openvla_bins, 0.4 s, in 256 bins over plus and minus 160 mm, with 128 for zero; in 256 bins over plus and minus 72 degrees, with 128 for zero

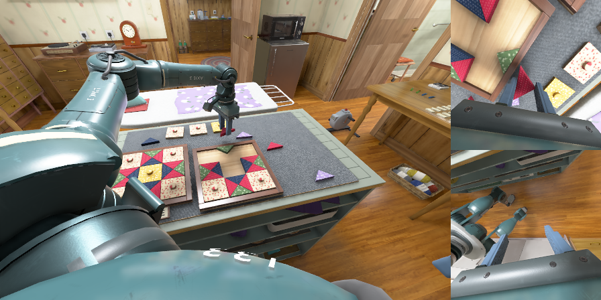R 358 166 254, -22 76 62, 93 -3 37, 75. L 0 -83 672, 0 73 68, -56 -57 60, 36. Base. Head 38 43. Camera 470, 0 -73 -68

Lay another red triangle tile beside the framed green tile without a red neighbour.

128 128 128 128 128 128 174 148 149 105 127 84 86 75 128 128 128 128 128
